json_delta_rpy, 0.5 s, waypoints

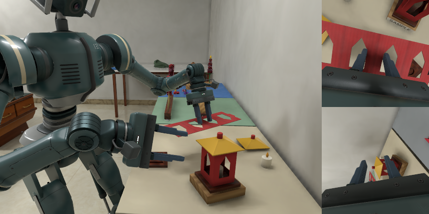R 559 -112 265, 63 72 -29, 10 -44 -89, 45. L 440 327 163, 32 -15 -94, -46 -89 -1, 41. Base. Camera 787 -539 510, -52 80 -30, 84 54 -1

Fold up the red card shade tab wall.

{"right": {"position": {"x": 33.7, "y": 47.2, "z": 13.1}, "rotation": {"roll": 25.7, "pitch": 5.0, "yaw": -0.6}}, "left": {"position": {"x": 17.5, "y": -87.8, "z": 65.4}, "rotation": {"roll": -0.7, "pitch": 0.4, "yaw": -18.0}, "grip": 0.33}, "base": {"forward": -0.1, "left": 0.0, "turn_left": 0.0}}
